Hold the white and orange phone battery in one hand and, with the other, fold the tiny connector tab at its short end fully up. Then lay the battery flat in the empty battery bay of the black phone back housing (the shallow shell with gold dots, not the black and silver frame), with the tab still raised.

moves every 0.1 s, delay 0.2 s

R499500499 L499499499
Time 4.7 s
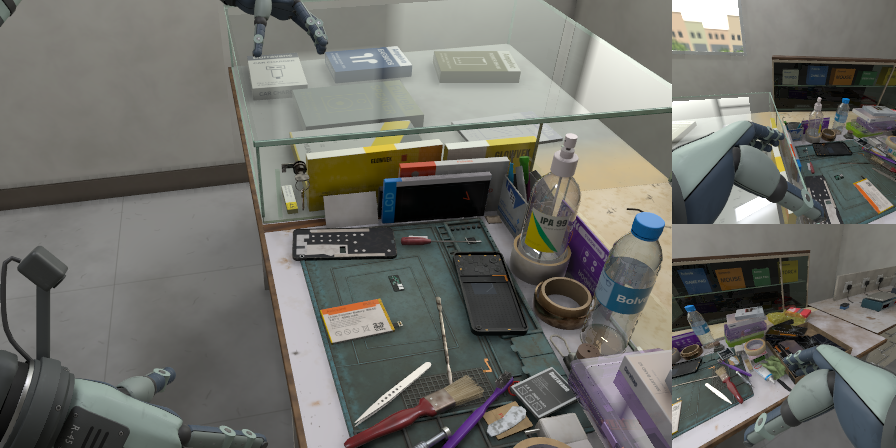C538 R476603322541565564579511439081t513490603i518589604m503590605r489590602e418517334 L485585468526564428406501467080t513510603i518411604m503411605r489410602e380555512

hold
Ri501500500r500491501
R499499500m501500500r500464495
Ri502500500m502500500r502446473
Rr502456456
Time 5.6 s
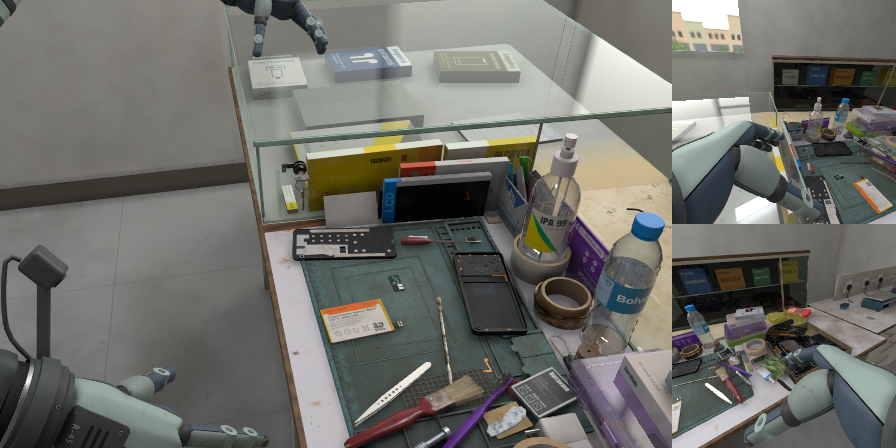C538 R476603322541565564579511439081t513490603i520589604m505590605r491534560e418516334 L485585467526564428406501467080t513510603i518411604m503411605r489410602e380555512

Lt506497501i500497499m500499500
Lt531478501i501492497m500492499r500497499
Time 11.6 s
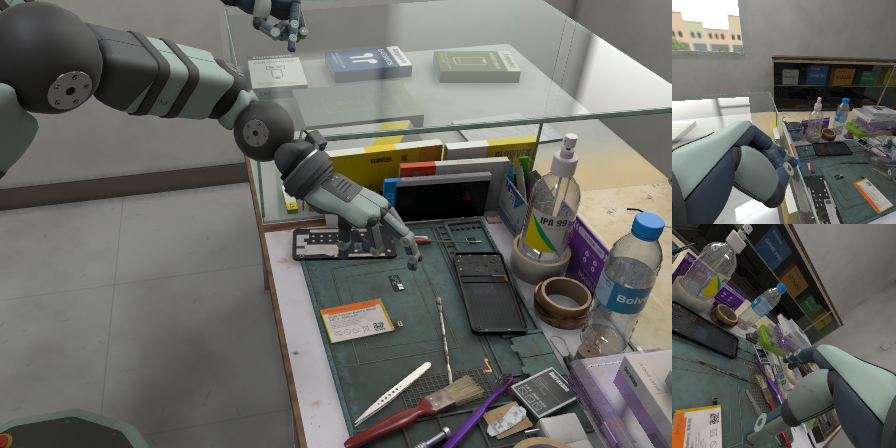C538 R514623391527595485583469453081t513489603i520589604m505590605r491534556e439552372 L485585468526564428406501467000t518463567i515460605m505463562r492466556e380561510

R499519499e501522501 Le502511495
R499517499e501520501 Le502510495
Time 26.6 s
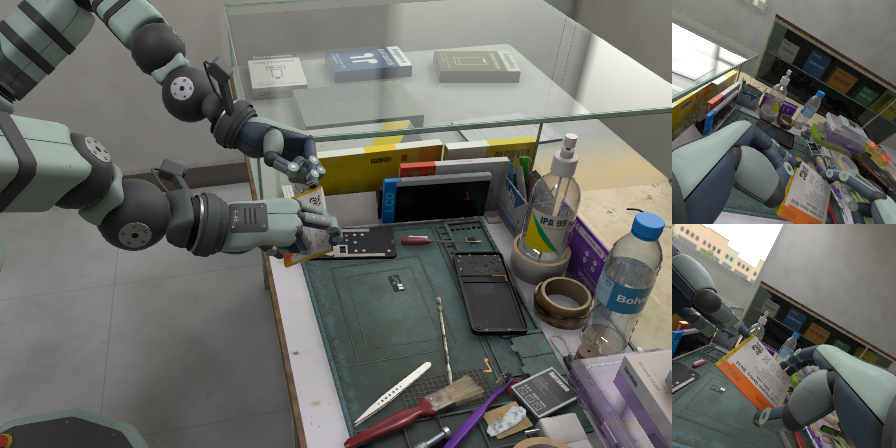C538 R492613387543582539590456494057t512505604i519574605m505574605r491536547e421543324 L494604407542532415417475450000t518463567i514460605m505463562r492466556e411566486

Rt502534493 L498499505
L498501508i500499500
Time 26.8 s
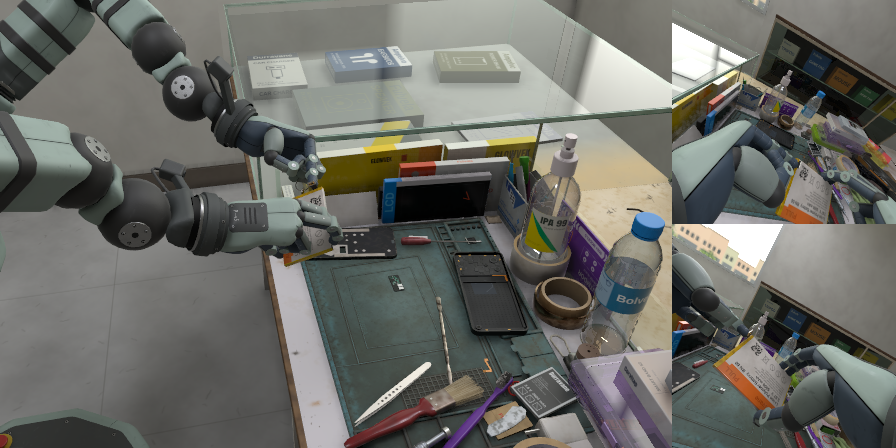C538 R493613388543582539590456494057t512505604i520574605m505574605r491536547e421543324 L494604407542532415417475450000t518463567i515461604m505463562r492466556e410566487

L498501509
L498500509
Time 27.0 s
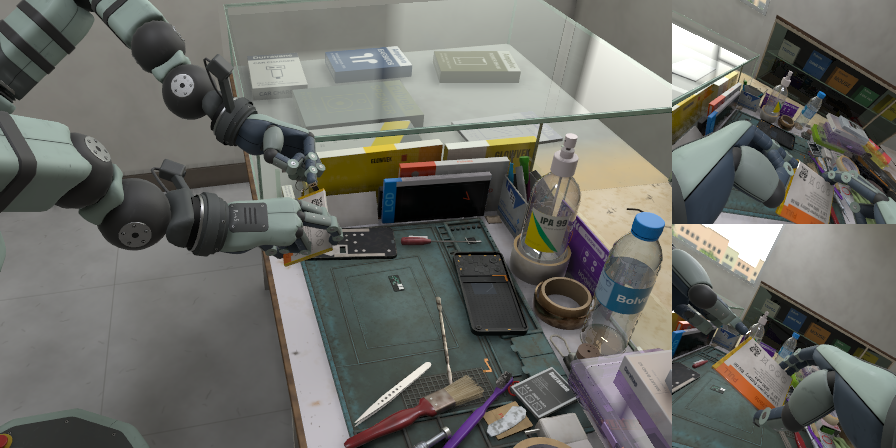C538 R492613387543582539590456494057t512505604i520574605m505574605r491536547e421543324 L494604408542532415417475450000t518463567i515461604m505463562r492466556e409567488

L499499505
Li500499501
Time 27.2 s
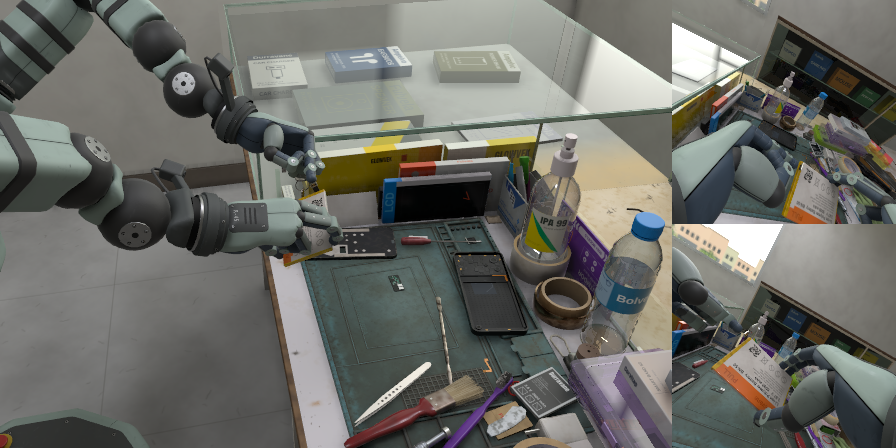C538 R493613388543582539590456494057t512505604i520574605m505574605r491536547e421543324 L494604410542532415417475450000t518463567i515462604m505463562r492466556e408567489

hold
hold
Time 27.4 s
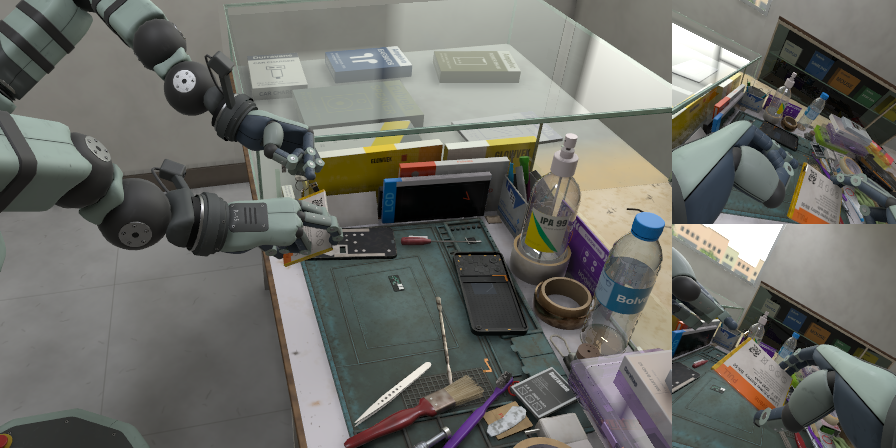C538 R492613388543582539590456494057t512505604i520574605m505574605r491536547e421543324 L494604411542532415417475450000t518463567i515462604m505463562r492466556e408567490

R504499500499500501500 L494493511i499498501
R510500501498500501500 L489487523
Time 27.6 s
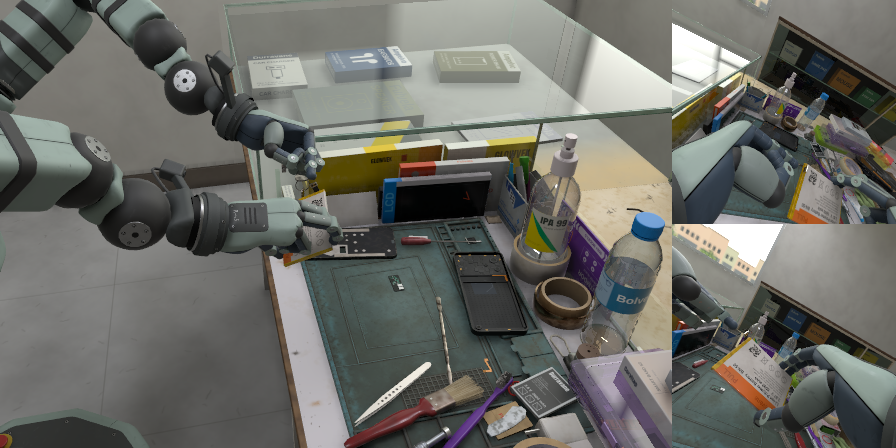C538 R493613387543582539590456494057t512505604i520574605m505574605r491536547e421543324 L494604411542532415417475450000t518463567i515461604m505463562r492466556e408567490

R518501503496500502500 L483481533
R526502505494501503500 L479479536
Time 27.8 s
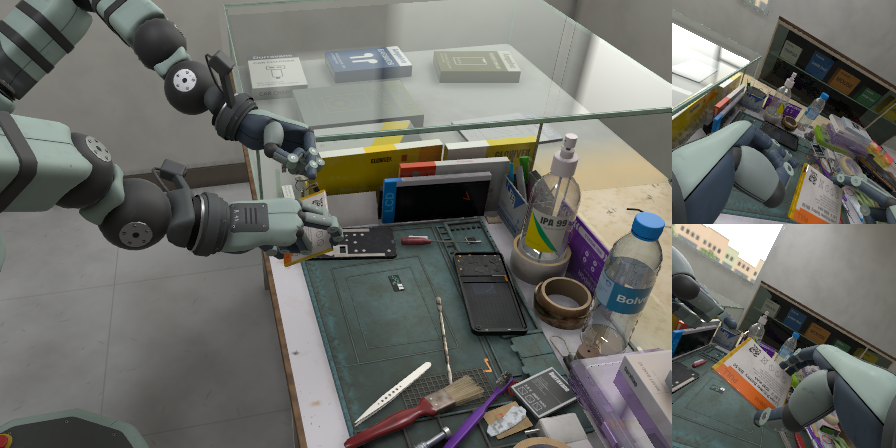C538 R495613387542583538590457495057t512505604i520574605m505574605r491536547e422543324 L492602416542532415417475450000t518463567i514460605m505463562r492466556e404567493

R537503506492502504500 L476478537e464506527
R545505507491502504500 L474478534e464508525
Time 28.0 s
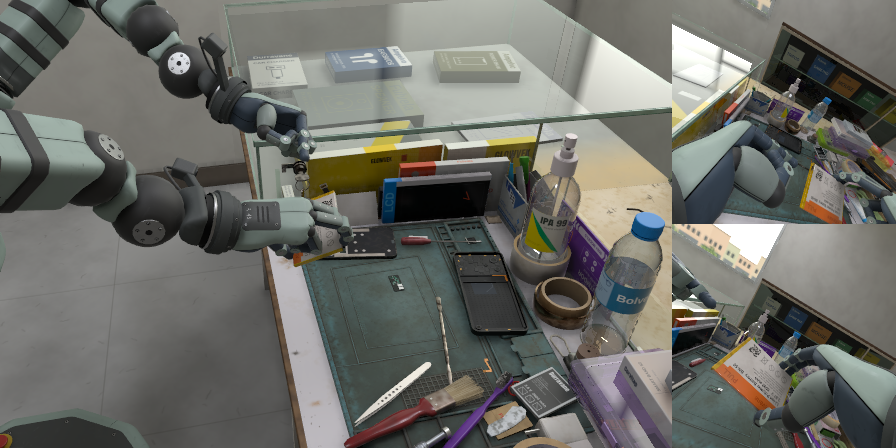C538 R498614388541584535591458496057t512505604i520574605m505574605r491536547e425544326 L489599421542531415417475450000t518463567i514460604m505463562r492466556e397567498

R548507507490501504500 L476481528
R549509506490502504500 L478484521
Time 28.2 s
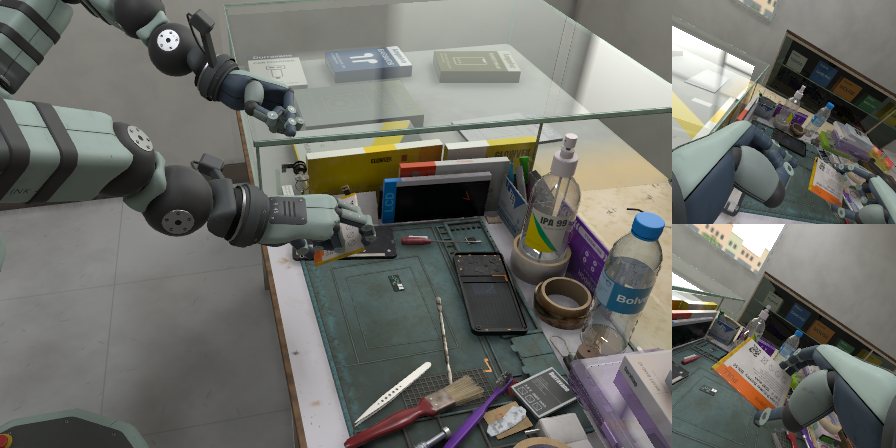C538 R507615389539587529592460497057t512505604i520574605m505574605r491536547e429546331 L484594429542531415417475450000t518463567i515460604m505463562r492466556e390569504

R548510506490502504500 L483489514
R547512507490502504500 L487492509
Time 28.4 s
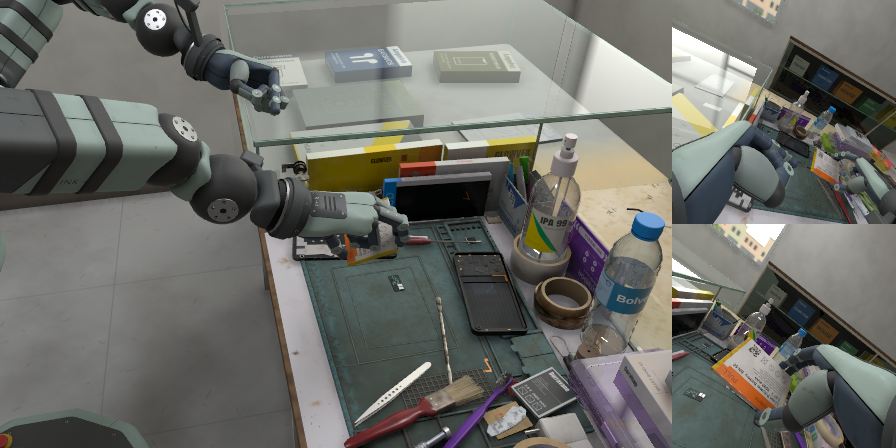C538 R517617391536591522593463499057t512505604i520574605m505574605r491536547e434549338 L479590434542531415417475450000t518463567i515460604m505463562r492466556e384570507

R547515507491502504500 L493496505
R546519507491502504500
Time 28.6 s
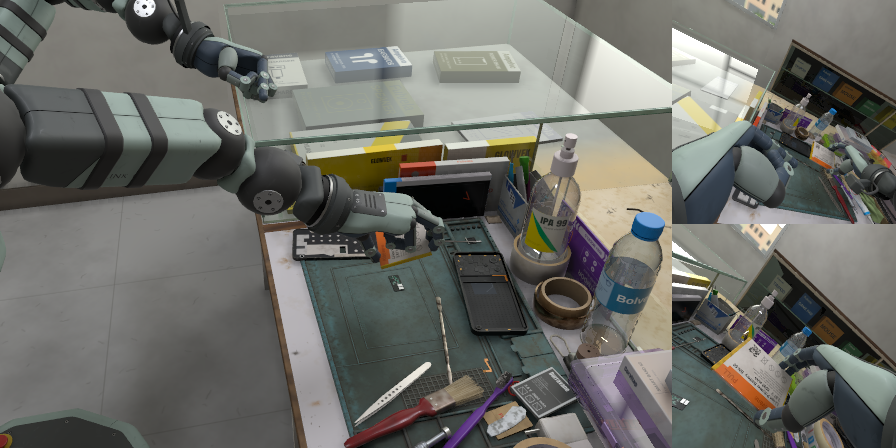C538 R529620392532594513595467501057t512505604i520574605m505574605r491536547e439554346 L476588438542531415417475450000t518463567i515460604m505463562r492466556e381571508

R543522505491502504500
R538524505491502503500
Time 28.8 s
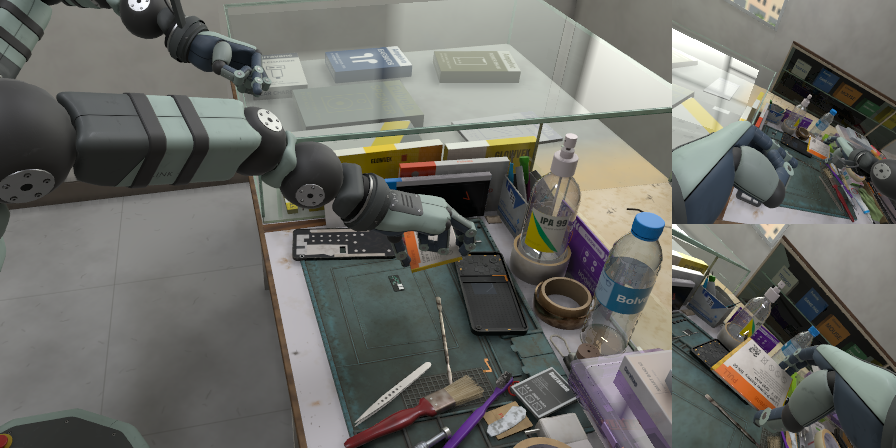C538 R536623394530595508595470501057t512505604i520574605m505574605r491536547e445562354 L475588438542531415417475450000t518463567i515460604m505463562r492466556e380571509

R530522504492502502500
R523521503494501502500
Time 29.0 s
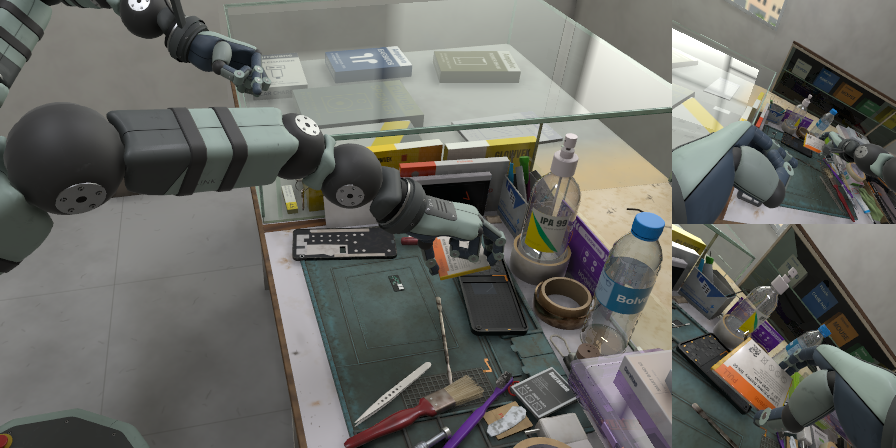C538 R545629395526597501596474502057t512505604i520574605m505574605r491536547e449573362 L475588438542531415417475450000t518463567i515460604m505463562r492466556e380571509

R516517502496501501500e507559523
R510514502e504548513
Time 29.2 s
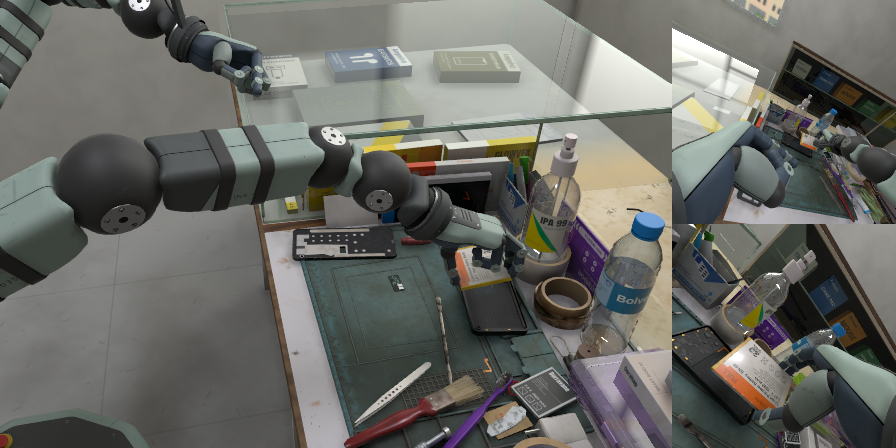C538 R551634396524597495597476503057t512505604i520574605m505574605r491536547e451586369 L475588438542531415417475450000t518463567i515460604m505463562r492466556e380571509

R504507502e503533505
R500503499
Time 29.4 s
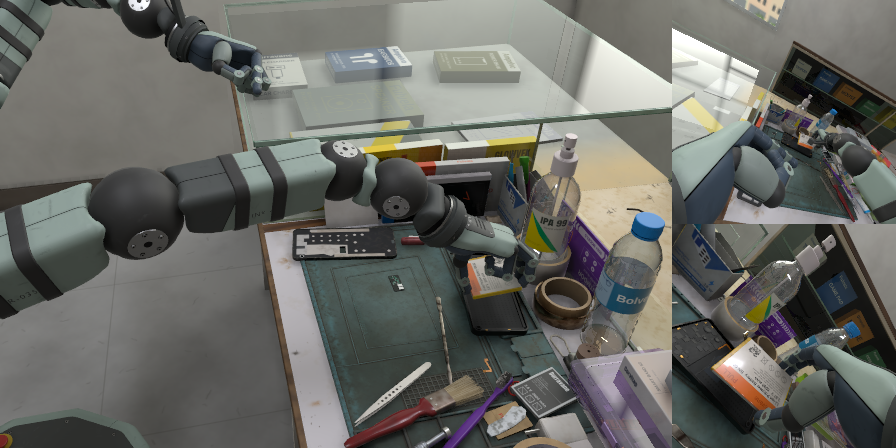C538 R554638396523597492597478503057t512505604i520574605m505574605r491536547e452596372 L475588438542531415417475450000t518463567i515460604m505463562r492466556e380571509

hold
L499499499
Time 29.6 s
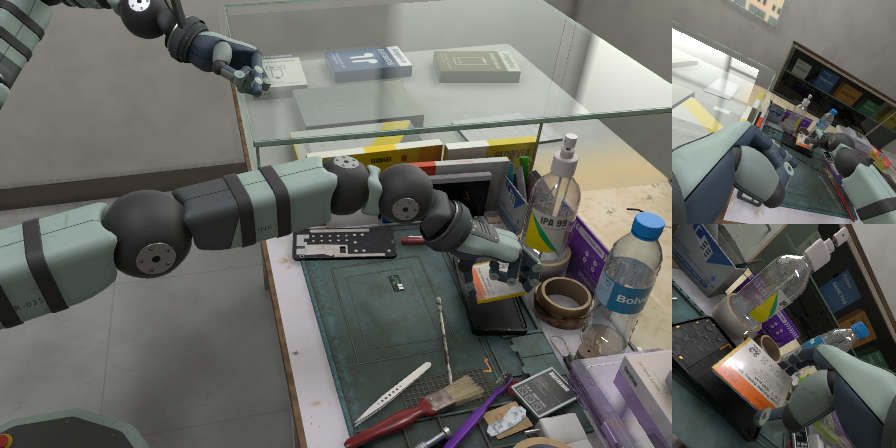C538 R555640397523597492597477503057t512505604i520574605m505574605r491536547e452599373 L475588438542531415417475450000t518463567i515460604m505463562r492466556e380571509

hold
hold
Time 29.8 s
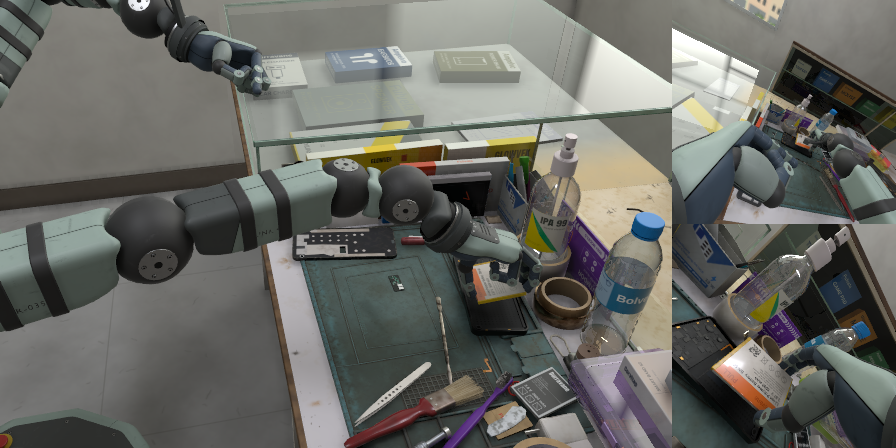C538 R555640397523597493597477503057t512505604i520574605m505574605r491536547e452599373 L475588438542531415417475450000t518463567i515460604m505463562r492466556e380571509

hold
L499499498
hold
L499499498
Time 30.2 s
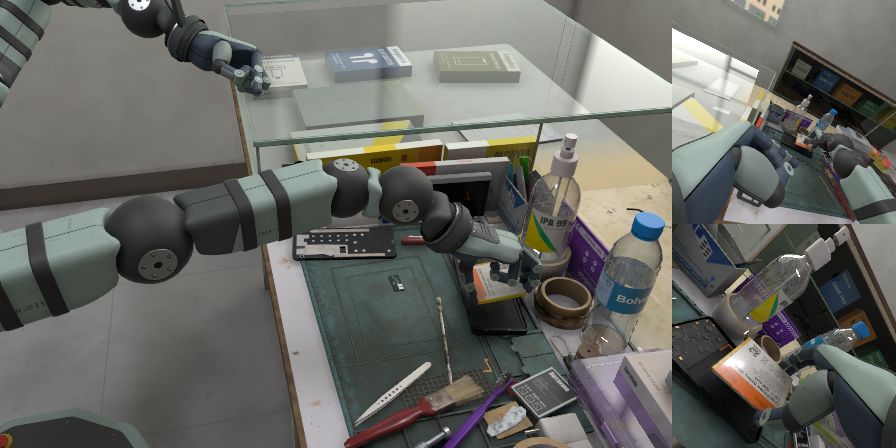C538 R555640397523597493597477503057t512505604i520574605m505574605r491536547e452599373 L475588438542531415417475450000t518463567i515460604m505463562r492466556e380571509

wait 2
R498505498
R498511497e501501498
R498513496501500501500e502504497
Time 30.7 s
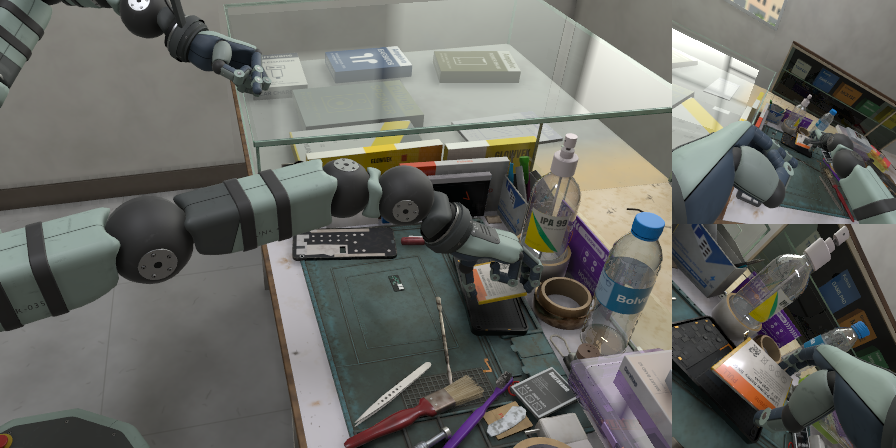C538 R555640397524597493597477503057t512505604i520574605m505574605r491536547e452600372 L475588438542531415417475450000t518463567i515460604m505463562r492466556e380571509

R498510496e502506497
R497508498e502510499
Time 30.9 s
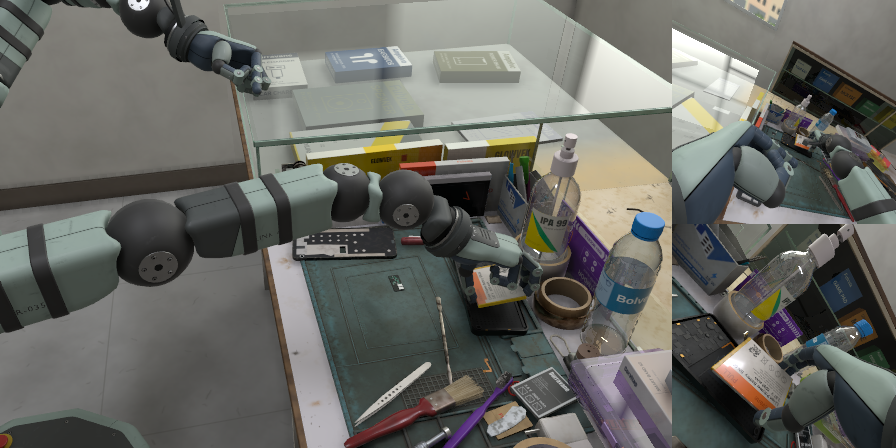C538 R556643396523597493597477503057t512505604i520574605m505574605r491536547e453600372 L475588438542531415417475450000t518463567i515460604m505463562r492466556e380571508

R497506498e502509499
R498501498e501505499
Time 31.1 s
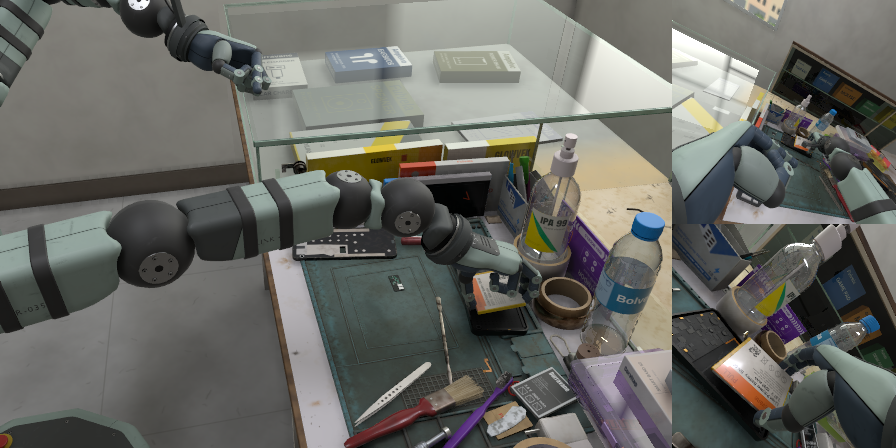C538 R556645396523597493597478502057t512505604i520574605m505574605r491536547e453601372 L475588438542531415417475450000t518463567i515460604m505463562r492466556e380571509

Re501503499
R497499498
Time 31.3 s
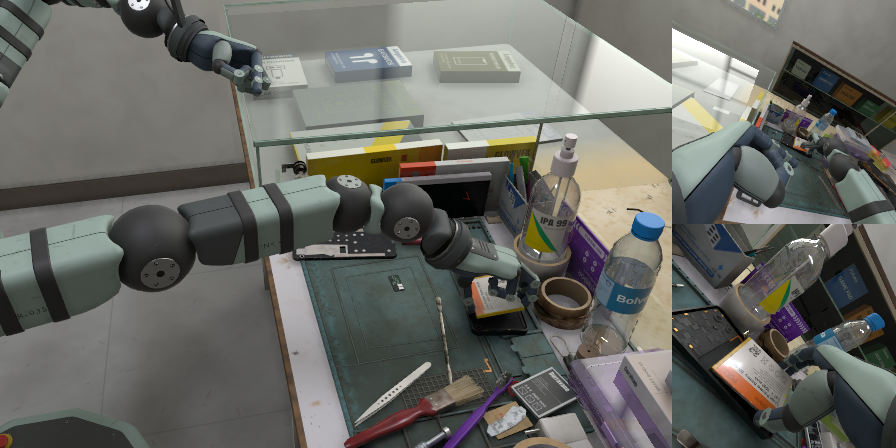C538 R556646396523597493597478502057t512505604i520574605m505574605r491536547e453602372 L475588438542531415417475450000t518463567i515460604m505463562r492466556e380571509

hold
hold
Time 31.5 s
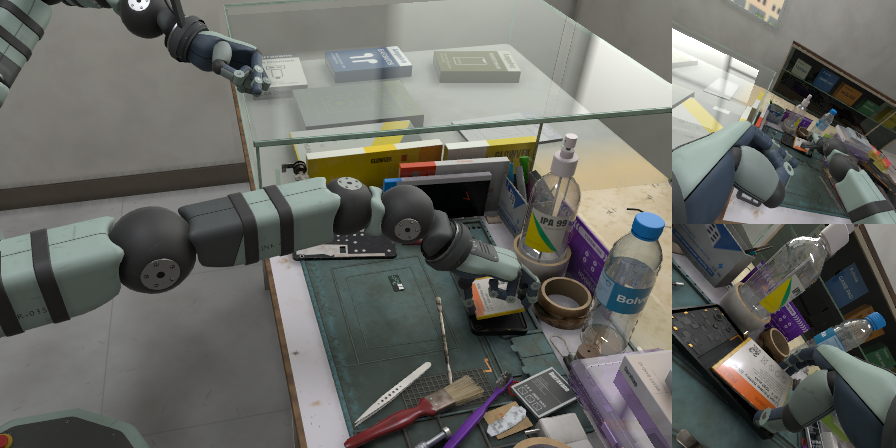C538 R556646396523597493597478502057t512505604i520574605m505574605r491536547e453602372 L475588438542531415417475450000t518463567i515460604m505463562r492466556e380570509

hold
hold
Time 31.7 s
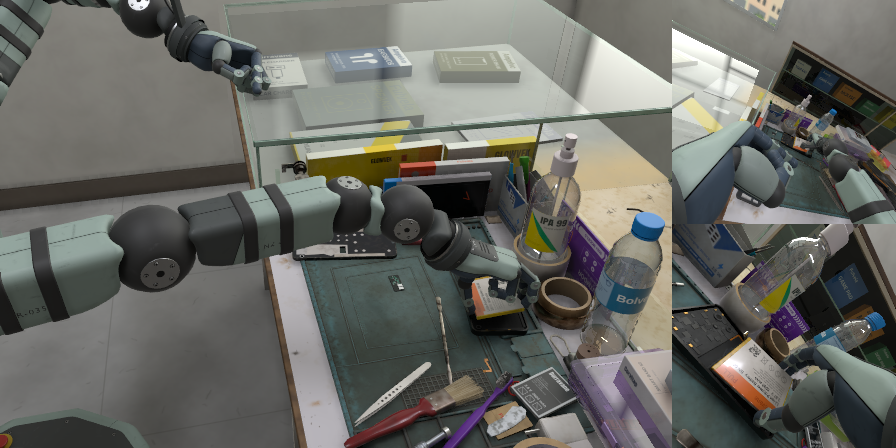C538 R556646396523597493597477502057t512505604i520574605m505574605r491536547e453602372 L475588438542531415417475450000t518463567i515460604m505463562r492466556e380570509

hold
R497500499t502526497i499487499m500488498
Rt500509500i500495500m500496500
Rt500499500i500501500m500501500
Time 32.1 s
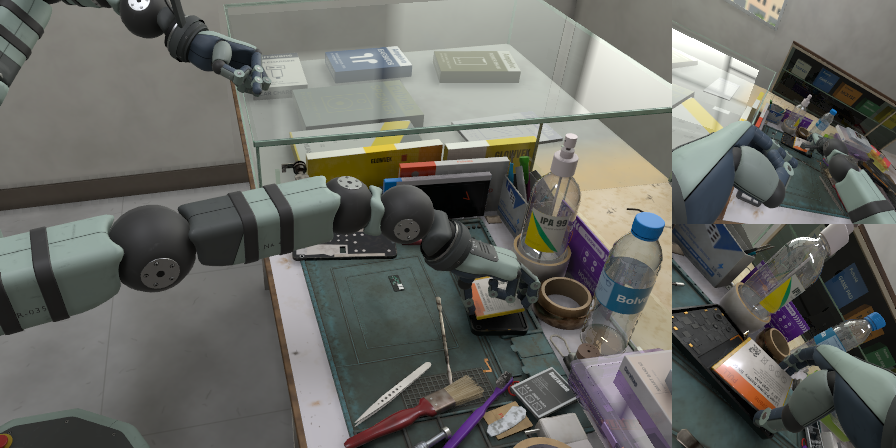C538 R556646396523597493597477502057t512504604i520574605m505574605r491536547e453602372 L475588438542531415417475450000t518463567i515460604m505463562r492466556e380570509

hold
Ri500501500m500501500
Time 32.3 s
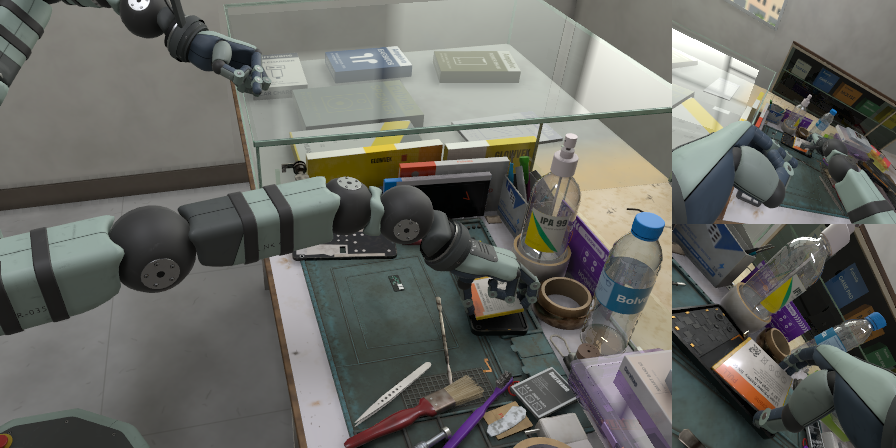C538 R556647396523597493597477502059t512503604i520574605m505575605r491536547e453602372 L475588438542531415417475450000t518463567i515460604m505463562r492466556e380570509

Rt500501500i500501500m500501500
Rt500498500i500503500m500503500
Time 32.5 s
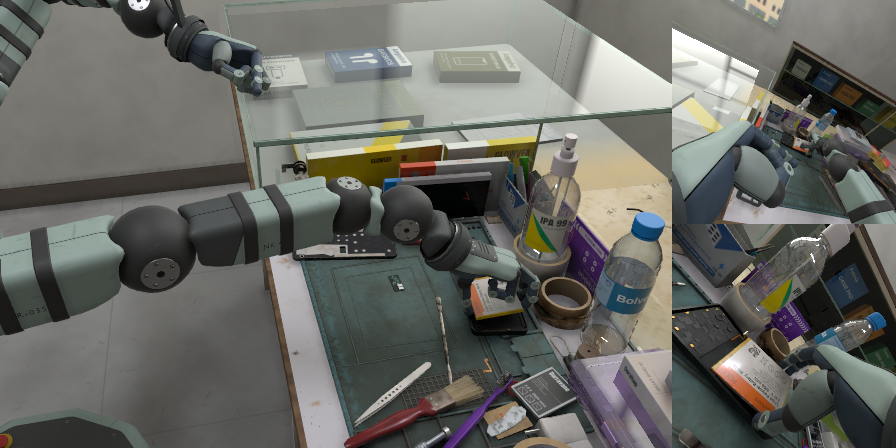C538 R556647396523597493597477502061t512502604i520575605m505576605r491536547e453602372 L475588438542531415417475450000t518463567i515460604m505463562r492466556e380570509

Rt500493500i500506500m500506500r500499503
Rt501494500r500498505
